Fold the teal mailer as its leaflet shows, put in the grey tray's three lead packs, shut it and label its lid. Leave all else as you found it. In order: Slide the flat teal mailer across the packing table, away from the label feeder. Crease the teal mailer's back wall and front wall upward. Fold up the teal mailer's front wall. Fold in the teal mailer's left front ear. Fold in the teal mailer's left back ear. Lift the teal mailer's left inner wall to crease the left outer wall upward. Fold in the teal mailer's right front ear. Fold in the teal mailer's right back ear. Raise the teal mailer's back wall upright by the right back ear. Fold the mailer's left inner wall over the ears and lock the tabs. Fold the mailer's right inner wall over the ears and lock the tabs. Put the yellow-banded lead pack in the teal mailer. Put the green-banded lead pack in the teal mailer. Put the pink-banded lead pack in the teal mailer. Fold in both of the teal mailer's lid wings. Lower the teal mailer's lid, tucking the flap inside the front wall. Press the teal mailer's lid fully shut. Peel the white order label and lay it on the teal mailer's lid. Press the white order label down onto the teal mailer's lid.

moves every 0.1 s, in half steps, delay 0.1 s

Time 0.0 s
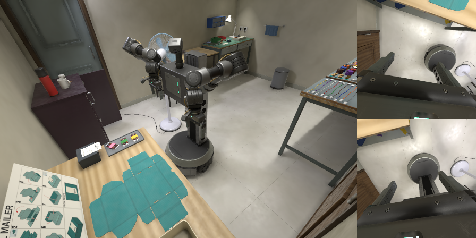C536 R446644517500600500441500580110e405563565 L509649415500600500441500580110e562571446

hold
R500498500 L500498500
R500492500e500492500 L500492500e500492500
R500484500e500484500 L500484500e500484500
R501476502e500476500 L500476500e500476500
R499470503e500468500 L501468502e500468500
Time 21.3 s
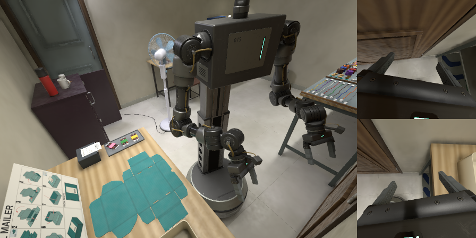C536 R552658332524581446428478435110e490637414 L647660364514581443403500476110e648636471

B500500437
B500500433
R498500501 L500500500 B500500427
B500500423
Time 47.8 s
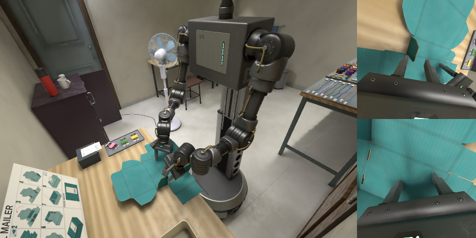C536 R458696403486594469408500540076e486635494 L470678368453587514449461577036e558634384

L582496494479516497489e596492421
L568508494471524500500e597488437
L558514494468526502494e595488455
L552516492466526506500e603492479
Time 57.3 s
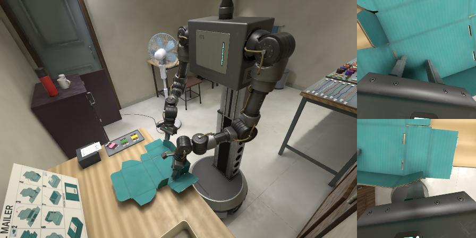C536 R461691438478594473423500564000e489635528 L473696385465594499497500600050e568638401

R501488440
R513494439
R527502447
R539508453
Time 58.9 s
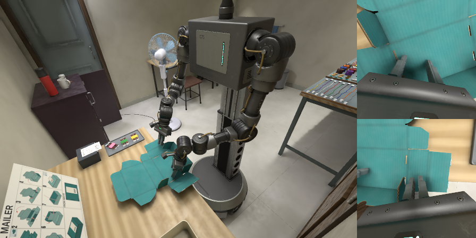C536 R451686430470590469426499568008e480634523 L473696385465594499497500600050e568638401

R447504473471526514500 L500512500
R452504474469526511510
R447508470468522499500
R441512464471516488507e504504488
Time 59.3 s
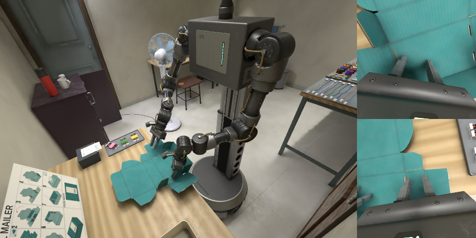C536 R440686425455580460439506579033e468629523 L473696385465594499497500600050e568638401

R443512463479506475500
R451510468490498466506 L500512500
R459512474497492459500
R464518481502490458505
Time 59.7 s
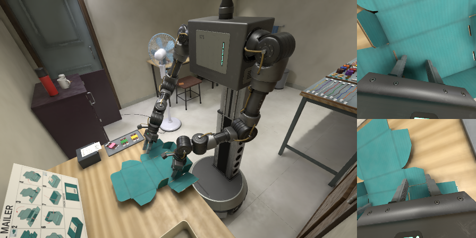C536 R429688418463579451447525581045e467629519 L473696385465594499497500600050e568638401

R469524482504490459500
R475526483508490461500
R486518490507492474500
hold
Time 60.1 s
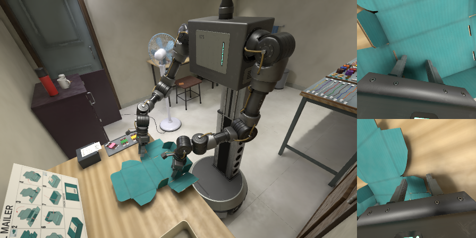C536 R423692415488587451450537578050e460626506 L473696385465594499497500600050e568638401

R502502499501498497500
hold
R499502498
R500504496
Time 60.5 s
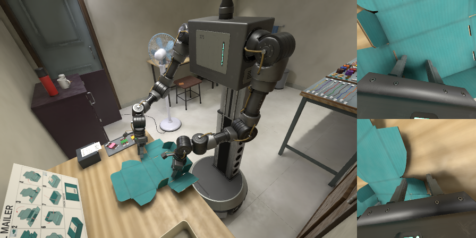C536 R422693414494588452451539578050e458624502 L473696385465594499497500600050e568638401

R502502492
R504502488
R505502485
R507492486
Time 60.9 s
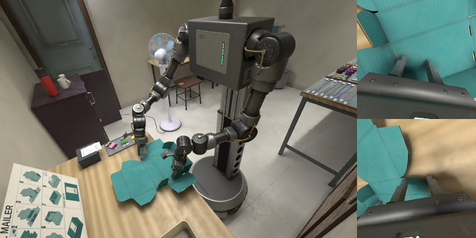C536 R423693413494588452451539578050e458624501 L473696385465594499497500600050e568638401

R512476485
R520464483
R527462475499498498500
R536468467
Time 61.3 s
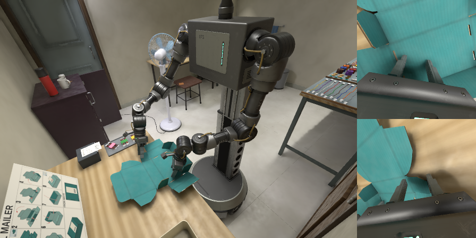C536 R424689412493588453451538578052e458624501 L473696385465594499497500600050e568638401

R539474465
R545480473
R551482483
R558490484
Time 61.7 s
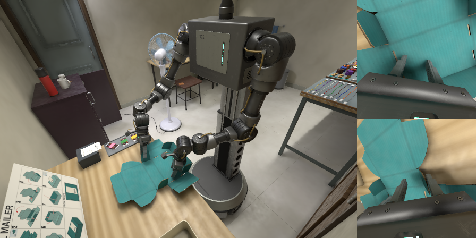C536 R431683406494588452450539578051e461625498 L473696385465594499497500600050e568638401

R554498477e523512495
R548512467e518508484
R539522458e515504476
R527536457
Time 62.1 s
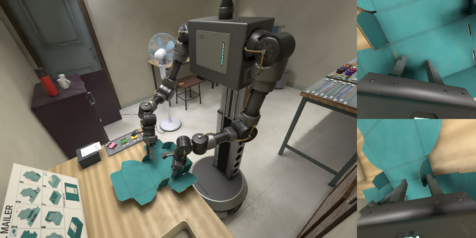C536 R442683402494588452450539578051e465628497 L473696385465594499497500600050e568638401

R513548461
R504544473
R501526487
R498488508
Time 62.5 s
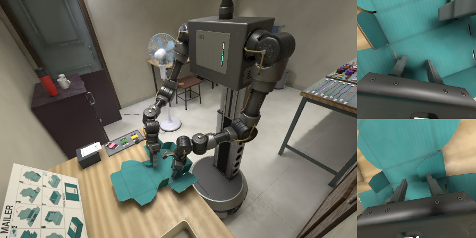C536 R446690395494588452450539578051e467628491 L473696385465594499497500600050e568638401

R492450536
R476434566
R457446588
R457466578505494504503
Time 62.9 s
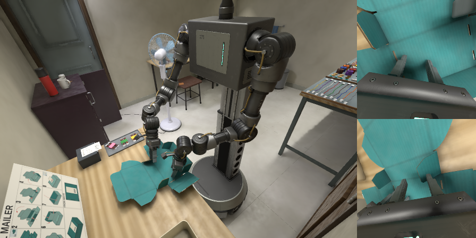C536 R445683401494588452450539578050e467629497 L473696385465594499497500600050e568638401

R474480545514482507500
R493484514522472512503e460474471
R499484498526470514500
R500486500526470514503
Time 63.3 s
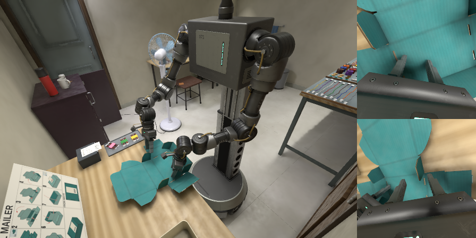C536 R439678411494591458441531575056e462626500 L473696385465594499497500600050e568638401

R500488500526468514500e459464448
R498492501525468513504e446454454
R497492499522466512500e440446455
R497496499522464508503e445446459
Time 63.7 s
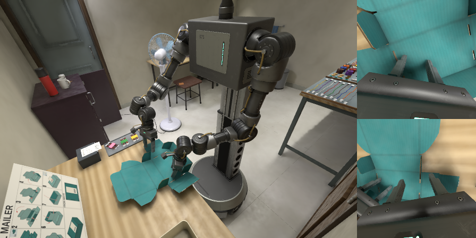C536 R440675411492596472424513564063e454619491 L473696385465594499497500600050e568638401

R497496499520464506500e451442461
R496498498519464504505e455442460
R494500499518462505500e462446463
R497502499517460504504e467450464
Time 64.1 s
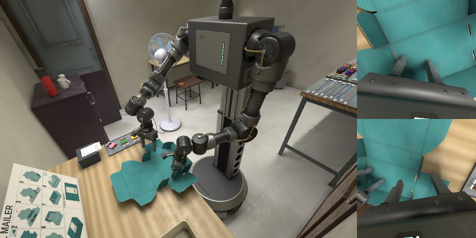C536 R440674411492598483411501545071e444609483 L473696385465594499497500600050e568638401

R496500498516460502500e472448464
R496500498513462499505e473448465
R496500498512462497500e477448468
R498502497511460498504e479450468
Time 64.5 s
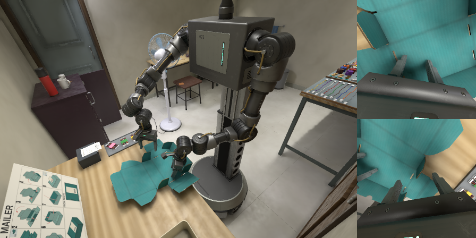C536 R439674411494599491402496520080e438599476 L473696385465594499497500600050e568638401

R496502498509460496500e483450470
R496504498507458496505e483452470
R494504499507458496500e485454474
R496504498504458495505
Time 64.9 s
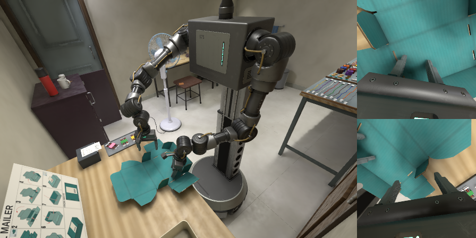C536 R439674411497600497400497492089e435589470 L473696385465594499497500600050e568638401

R496504498504460495500e497476481
R496506498504460495504
R495510496502460496500
R494520499501464494500
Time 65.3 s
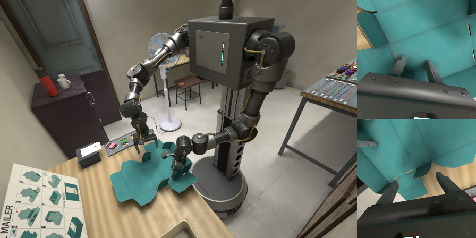C536 R438675410501600499406501465098e434584466 L473696385465594499497500600050e568638401

R494534499500472496500
R494548499498482497500
R496562498
R496554498497498499503
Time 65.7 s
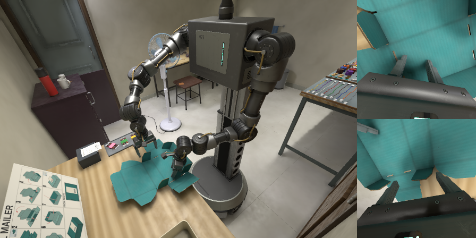C536 R437681410504600500415503447098e436585464 L473696385465594499497500600050e568638401

R499532498
hold
hold
hold
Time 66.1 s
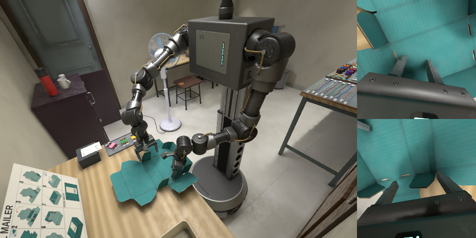C536 R437688410504600499416503446101e438589463 L473696385465594499497500600050e568638401

hold
hold
R508490505502498496500
R518480510503498493500
R525472513505498490500
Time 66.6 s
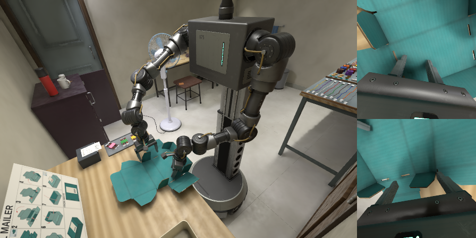C536 R438687411505600499416504446101e438589464 L473696385465594499497500600050e568638401

R526472514507498488503
R529476519507498488500
R530482521506500491505
R534490523504500495500
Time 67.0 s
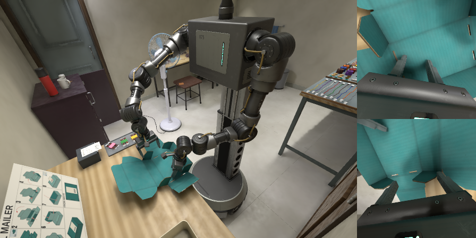C536 R442681413511599502417510445101e436586465 L473696385465594499497500600050e568638401

R538496525502500499506
R539502527e489500516
R539506527e490494511
R535512525
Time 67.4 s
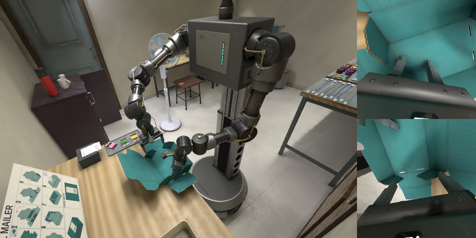C536 R449679417510599502417510445108e433587470 L473696385465594499498500600050e568638401

R531518523502500499489
R519520514500500500500
R503520505500500500477
R494520499500500500500
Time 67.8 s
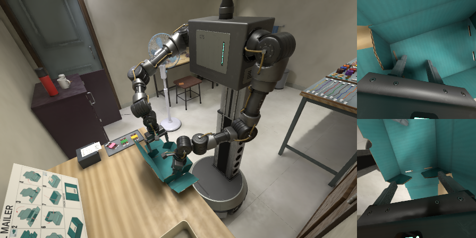C536 R454680421508600501417507445107e432587473 L473696385465594499498500600050e568638401

R493518497500500500480
R493518497499500503500
R493516497496500505489
R493520497495500508500
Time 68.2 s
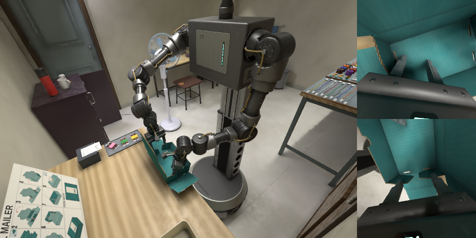C536 R453681420506600500417505445073e432587473 L473696385465594499498500600050e568638401

R493518497494500509500
R497518499
hold
R501518502500500500500
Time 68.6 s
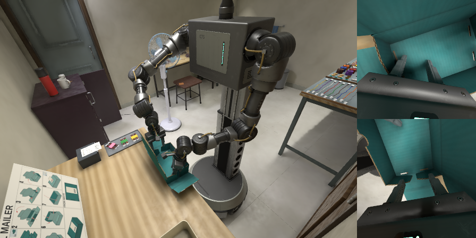C536 R452682419501600496416498445062e432588474 L473696385465594499498500600050e568638401

hold
hold
hold
R502518503500500500497 L495474503498494504471
R503520505500502500494 L493440507495488510462
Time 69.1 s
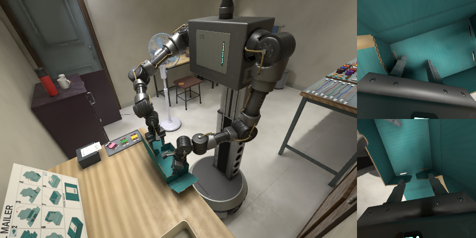C536 R452682419500600495416498445062e432588474 L473696385465594499498500600050e568638401

R505520504499502503500 L492418503491480520500
R506518506 L501428494492474524460
R507518507499502503500 L507436481492470529470e548498438
L512444466494470528478e542494432
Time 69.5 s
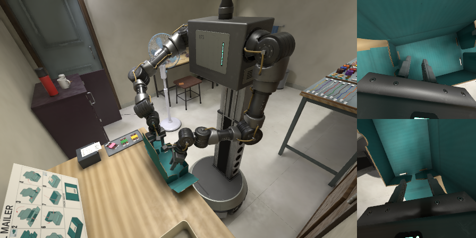C536 R452682419498600494416496446055e432589474 L473683386456589490486504599022e574638395

R507520507500502500500 L523454444495472525500
R506520506502502499497 L533468422496474519500
L542480403497478514500
L546486394498480508500
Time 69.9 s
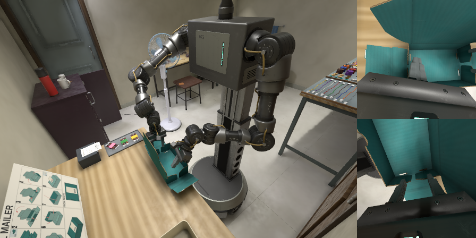C536 R452682419498600494415495447051e432589475 L477674376445580478467503594000e584637384

L549490387502480503500
L546494387506480498500
L541506387507482493500
R506516506499500498503 L534524397510482489500
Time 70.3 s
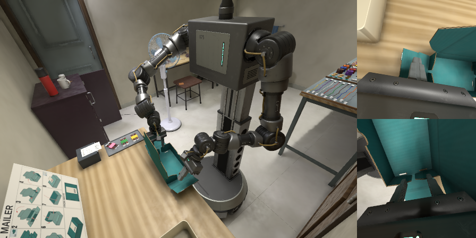C536 R452682419497600494415495447051e432589475 L486672355446579471454501589000e592637385

R506516506499500498503 L514544436508488487500
L491552479506494491500
R505518504502500499500 L476528518
L472492537
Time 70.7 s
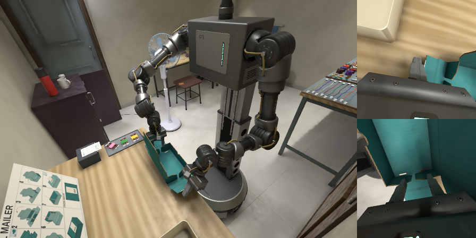C536 R452682419497600494415494447053e432589475 L489679342454584472447499585000e586637386

L471464547498500501500
L469456551
L465462556499502503500
R503518505 L460468557498502504500
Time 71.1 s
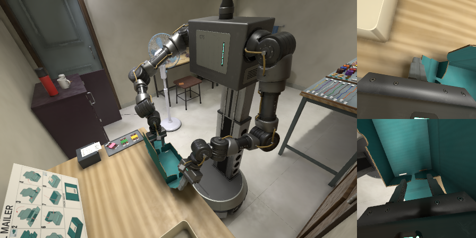C536 R452682419497600494415494447053e432589475 L485674349453583470446500584000e585637383

L462472556
L466476551498500504510
L469484548498500504506
R505518504 L472492545498500504522
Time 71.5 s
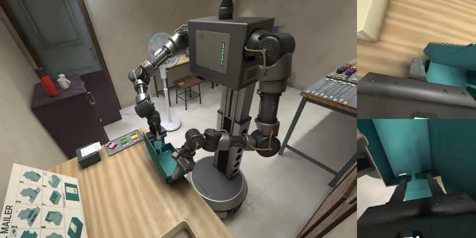C536 R452682420497600494415494447053e432589475 L478668359451582470447500585000e581634373

L472500545
L473510543499500503536
L478526536498500504500
L485540524497500507527
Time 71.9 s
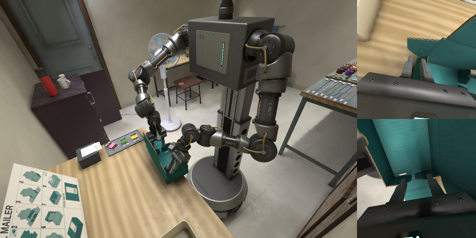C536 R452682420497600494415494447053e432589475 L472667368450580468447500585027e573630364

L488548518e494502506
L492550513498502504500e500506512
L498554504497502502500
L501554502498502504491
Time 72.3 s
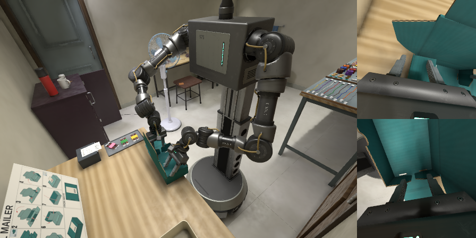C536 R452682419497600494415494447053e432589475 L470675372447578467447500585054e570630363

L498550501498500504500
L493544504496500505486
L494542502
L497540499498500501496
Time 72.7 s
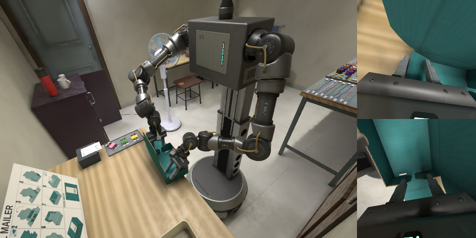C536 R452682419497600494415494447053e432589475 L469685372444575465447500585040e570631367

L501536497
L502534496500500500490
L505524492
L505514492500500500490
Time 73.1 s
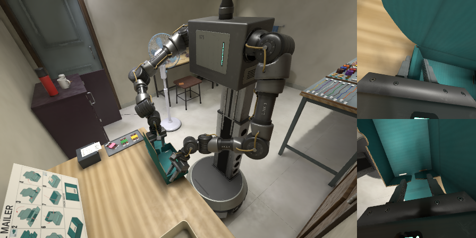C536 R452682420497600494415494447053e432589475 L469691372443574464447500585028e571632369

R503518505 L508510487499500498490
L509508485498498497490
L509506485497498495490
L509504485498498494490
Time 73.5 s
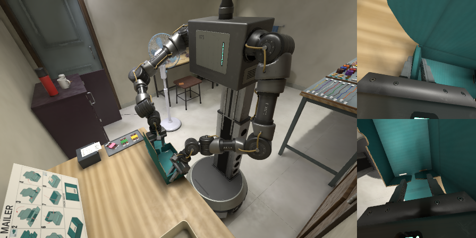C536 R452682420497600494415494447053e432589475 L470691371441573466448497585022e573632368

L507504486496498493490
L503506491496496493492
L503506493497496495493
L501506494500498496495
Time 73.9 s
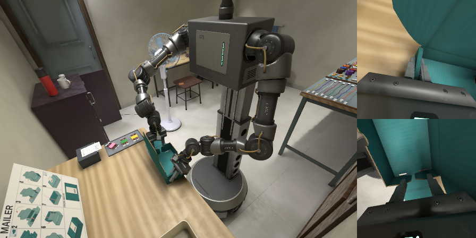C536 R452682420497600494415494447053e432589475 L471691370442574466448499585009e573632368

L501506494501498497495
R504518502
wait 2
L501512494
L501516494501496497504
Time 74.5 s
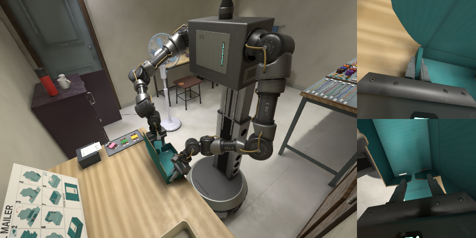C536 R452682420497600494415494447053e432589475 L471691370442574466448499586009e573632368

L501522494
L501526494501496497507
L501530494
R502518503 L500530496499496498509
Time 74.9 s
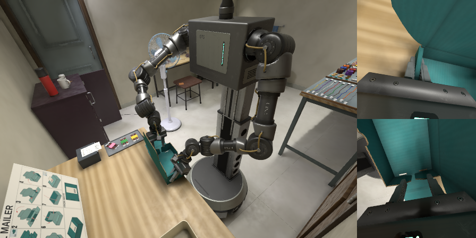C536 R452682420497600494415494447053e432589475 L471692370442574466448499586010e573632368

L500532496e492500505
L498528494497498499511
L498528494
L498528494
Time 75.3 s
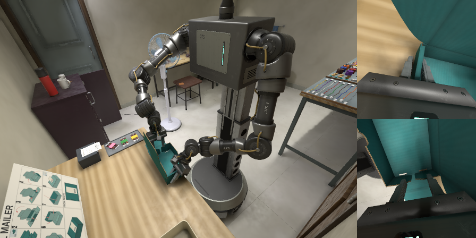C536 R452682420497600494415494447053e432589475 L471693370444576466447500585021e572632368

L497528495
hold
hold
L496510493
L497490495497500507503
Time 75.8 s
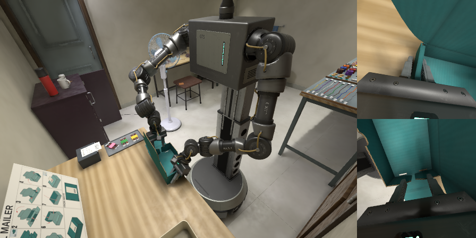C536 R452682420497600494415494447053e432589475 L471694370445577466447500585021e572632368

L501466497
R504518502 L509440503
L522416512496498505500
L528410518e500484464
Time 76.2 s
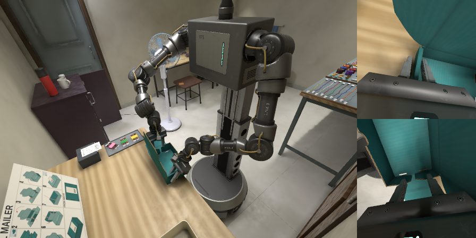C536 R452682420497600494415495447052e432589475 L472688370444575466448499585024e574632366

L520440513
hold
hold
hold
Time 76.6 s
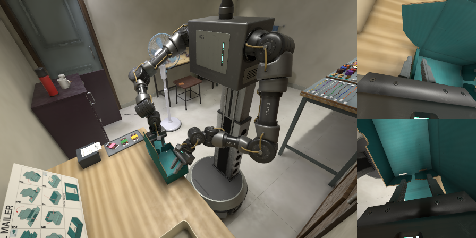C536 R452682420497600494415494447052e432589475 L476676373443574465447500585024e574629361

hold
R503492505496500498503
R504468509491504497496
R503462515481512496500
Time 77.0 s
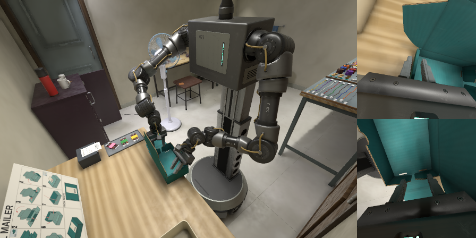C536 R453681420498600493415495447054e432589476 L476676373443574465447500585024e574629362

R502474522474520493488 L499498503499502498503
R504490528468526492500e479514604 L496498512501514494500
R504496528467528490493 L490498521503526491504
R503498527467526490500 L490500525504534488500
